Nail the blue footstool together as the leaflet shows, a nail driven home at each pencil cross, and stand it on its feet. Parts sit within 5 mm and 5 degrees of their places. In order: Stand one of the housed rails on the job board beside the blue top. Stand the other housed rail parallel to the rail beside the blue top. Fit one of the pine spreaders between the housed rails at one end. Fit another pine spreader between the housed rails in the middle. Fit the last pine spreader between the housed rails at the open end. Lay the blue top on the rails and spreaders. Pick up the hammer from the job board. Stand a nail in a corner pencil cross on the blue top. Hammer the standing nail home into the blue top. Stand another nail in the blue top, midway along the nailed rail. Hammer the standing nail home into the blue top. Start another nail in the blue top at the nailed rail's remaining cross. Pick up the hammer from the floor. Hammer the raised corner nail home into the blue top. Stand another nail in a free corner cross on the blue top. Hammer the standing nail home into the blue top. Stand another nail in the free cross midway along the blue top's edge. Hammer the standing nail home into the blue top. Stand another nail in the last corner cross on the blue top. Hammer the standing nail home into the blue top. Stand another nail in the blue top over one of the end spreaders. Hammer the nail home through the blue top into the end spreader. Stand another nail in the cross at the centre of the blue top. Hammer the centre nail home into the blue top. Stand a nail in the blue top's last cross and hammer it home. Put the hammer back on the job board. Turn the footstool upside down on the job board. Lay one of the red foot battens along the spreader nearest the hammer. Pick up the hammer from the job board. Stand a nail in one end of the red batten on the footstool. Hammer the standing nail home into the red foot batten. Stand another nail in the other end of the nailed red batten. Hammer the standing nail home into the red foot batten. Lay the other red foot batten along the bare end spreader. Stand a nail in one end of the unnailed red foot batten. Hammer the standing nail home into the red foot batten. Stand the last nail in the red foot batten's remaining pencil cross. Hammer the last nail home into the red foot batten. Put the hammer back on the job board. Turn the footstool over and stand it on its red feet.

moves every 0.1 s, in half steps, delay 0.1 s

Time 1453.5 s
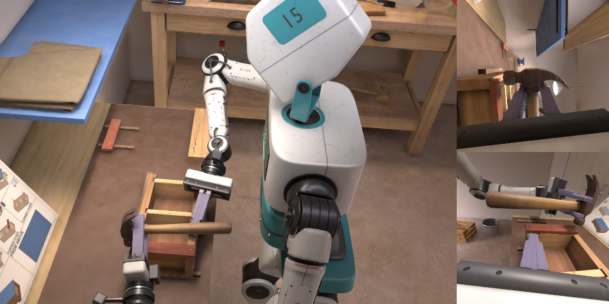C542 R492758453475532408403499526000e506717588 L461725447492478597501402478031e538754368

L495598512479500473500
L483736526451500438500e512482477
L495596510481500474500e507492489
L507368481524498536500e497508509
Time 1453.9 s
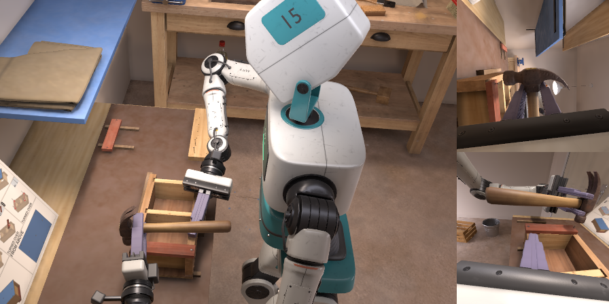C542 R492758453475532409403499526000e506717587 L460742449490492599483402491035e540752365

L507332477535500545500e488514516
L508410487515500522500
L498596513479500473500
L484734528451500438500
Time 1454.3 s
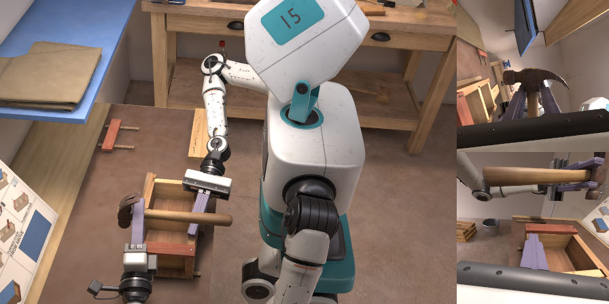C542 R492758453475532408403499526000e506717588 L462723447492479597502402479030e539753366

L494596508484500476500e506494492
L507368481527498538500e494506508
L507332477535500545500
L508410487515500522500
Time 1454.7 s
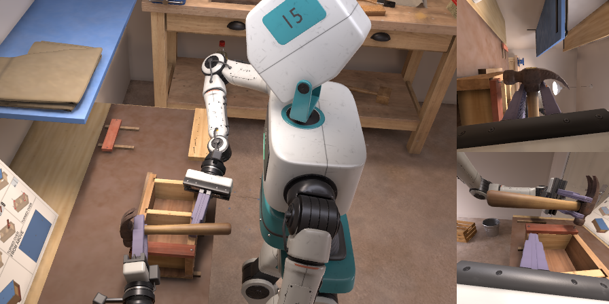C542 R492758453475532408403499526000e506717588 L461725447492478597501402478030e538754367

L495596512479500473500
L484736528451500438500e511480475
L495596510481500474500
L509368481524498536500
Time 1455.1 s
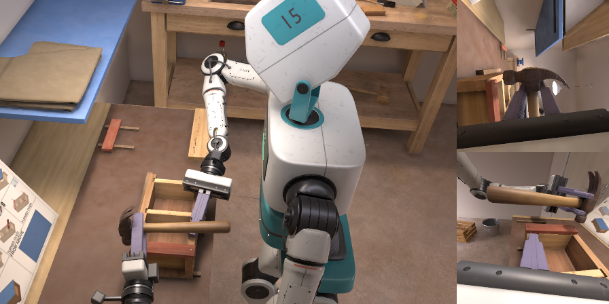C542 R492758453475532409403499526000e506717587 L460742449490492599483402490035e540752365

L509332476533500546500
L507410487515500522500
L496596514479500473500e510486484
L484736528451500438500e510478474
